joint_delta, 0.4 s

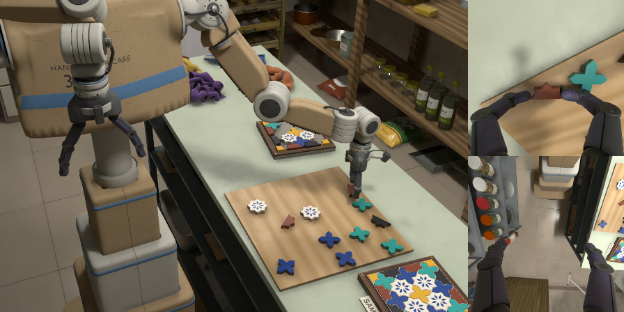R joints 130 -2 -110 72 -83 44 70, 401 -83 1239, 0 0 -100, 0 100 0, 126, tips 0 -74 146, 0 74 147. L joints 24 23 50 52 39 -83 58, 258 643 823, 0 0 -100, 87 -49 0, 45, tips 0 31 130, 0 -30 131. Torso joints 632. Base. Camera 1271 -207 1843, -74 34 -58, 41 91 0

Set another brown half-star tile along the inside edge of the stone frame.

L505499509484493516506489t500492500i500505500 B500500500
